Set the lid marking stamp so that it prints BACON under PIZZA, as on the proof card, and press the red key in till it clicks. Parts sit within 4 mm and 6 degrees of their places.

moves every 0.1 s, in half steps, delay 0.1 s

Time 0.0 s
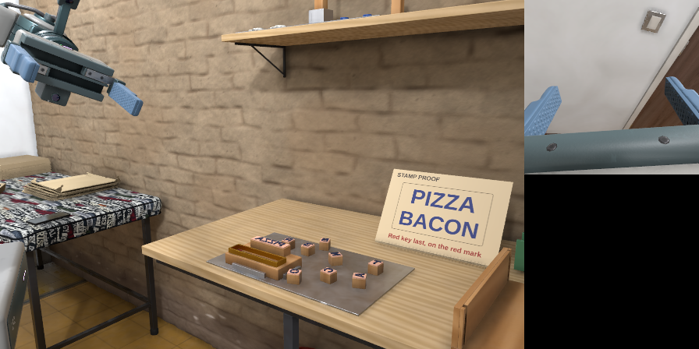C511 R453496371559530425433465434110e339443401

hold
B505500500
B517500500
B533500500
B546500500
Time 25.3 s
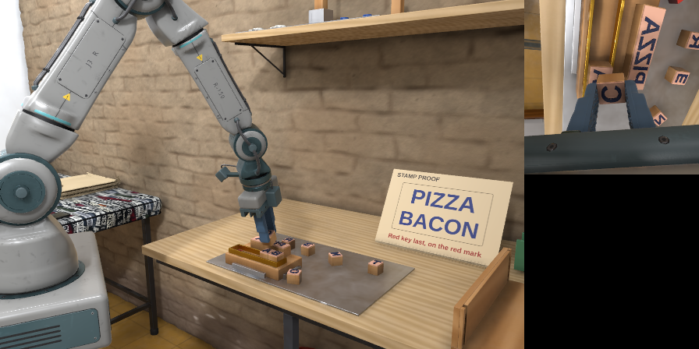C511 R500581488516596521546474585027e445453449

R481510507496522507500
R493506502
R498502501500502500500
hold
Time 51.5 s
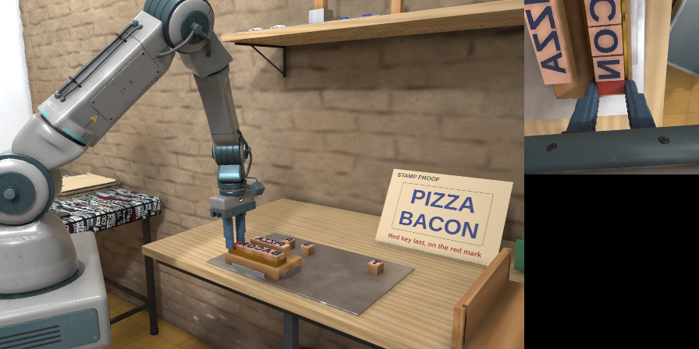C511 R481592503501600500436501423027e465467446

R500504500
R500496500
R500494500
hold
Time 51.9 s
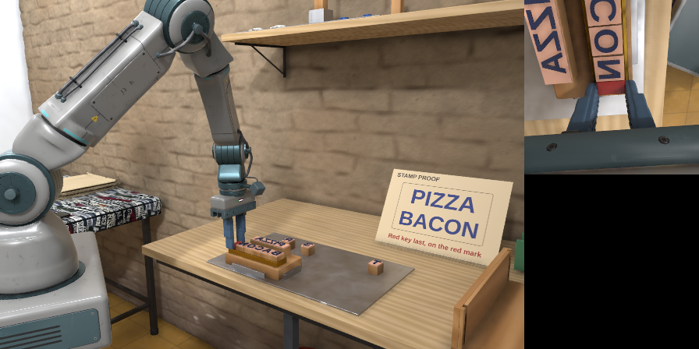C511 R481591503500600500436500423027e465467446

hold
hold
R500490500
R500486500
R500498500
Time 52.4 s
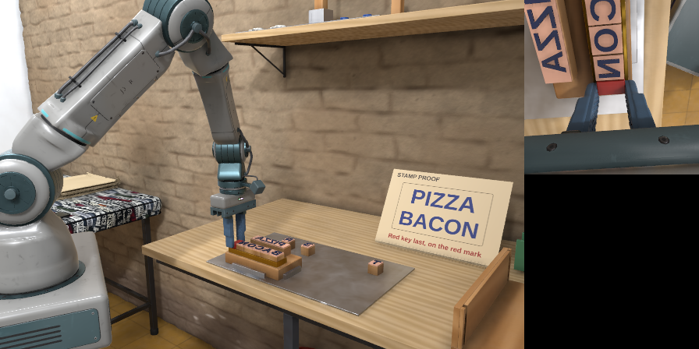C511 R481590503500600500436500423027e464466446

R500516500
R500524500
R500520500
R500520500
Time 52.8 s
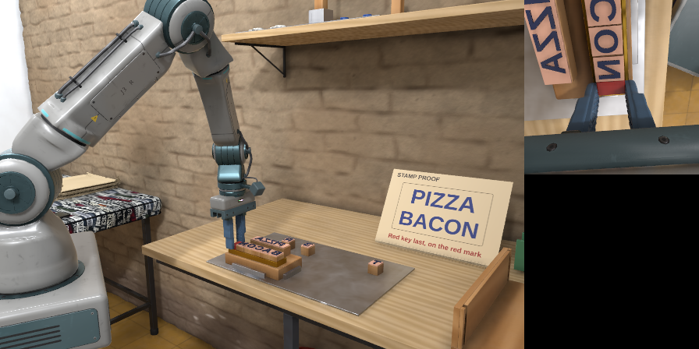C511 R481592503501600500436501423027e465467446

R500518500499500502500
R500508500
R500496500
R500494500
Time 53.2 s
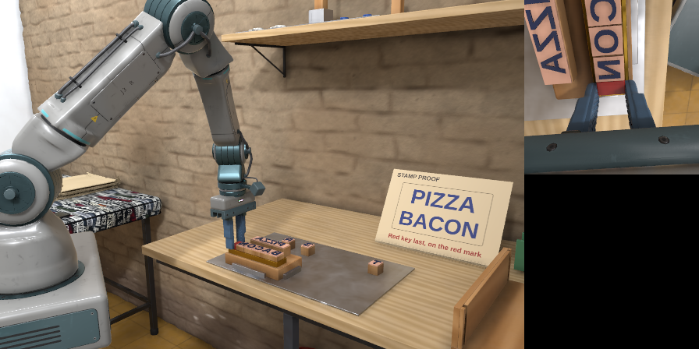C511 R481592503500600500436500423027e465467446

R501494498
hold
hold
hold
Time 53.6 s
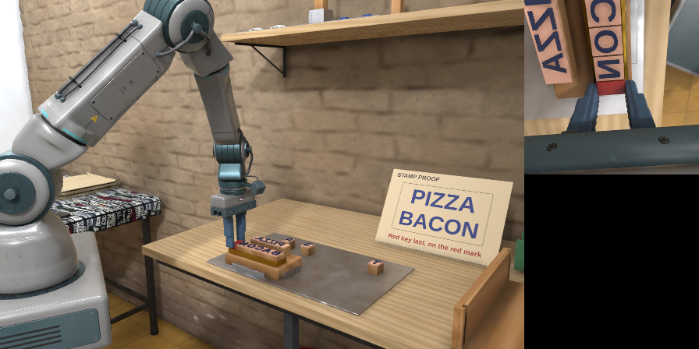C511 R481591503500600500436500423027e465467446

R498504499
R498508499
R500506500
hold
hold
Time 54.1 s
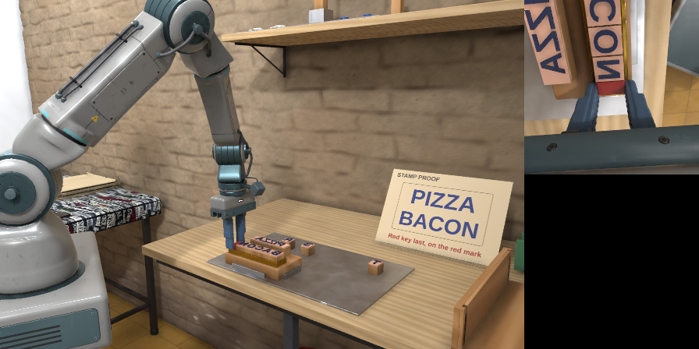C511 R481592503500600500436500423027e465467446

R500506500
R500512500
R500518500
R500522500
hold
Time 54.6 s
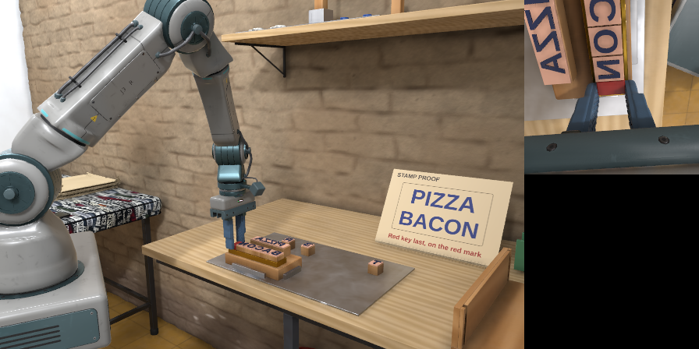C511 R481592503500600500436500423027e465467447

hold
R500514500
R500504500
R500500500
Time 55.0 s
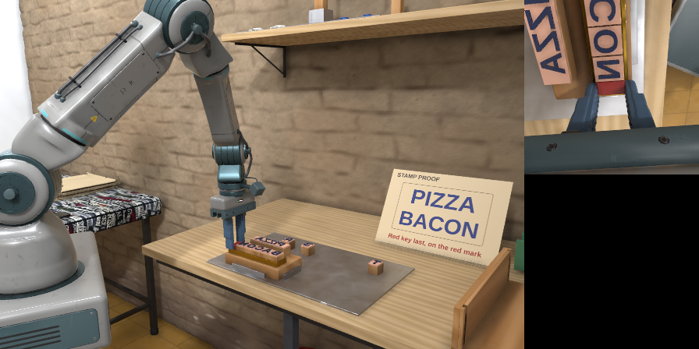C511 R481592503500600500436500423027e465467446

R500498500
hold
R500498500
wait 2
R500486500
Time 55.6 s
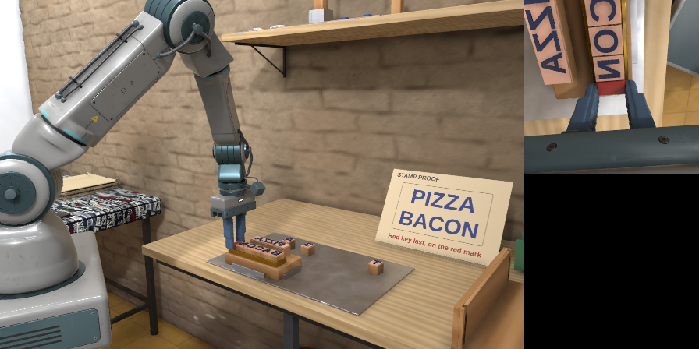C511 R481591503500600500436500423027e465467446

R500474500
R500466500
R500466500
R500482500
